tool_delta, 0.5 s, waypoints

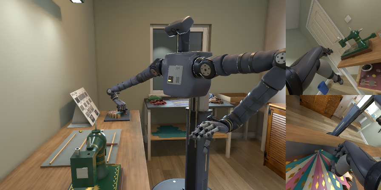R -191 416 1619, 3 100 4, 90 -1 -44, 8, tips 17 30 106, 18 61 108, 6 44 71, -10 40 63, -21 39 57. L 222 307 685, -60 70 -39, 58 72 39, 96, tips 15 12 123, 21 -106 124, 4 -106 125, -13 -107 122, -28 -104 102. Base. Camera 459, 0 16 99, 100 1 0

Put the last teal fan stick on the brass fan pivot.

R500500500500500500512t499491502i499509500m500500501r500500500l500500501 L500500500 B500500500
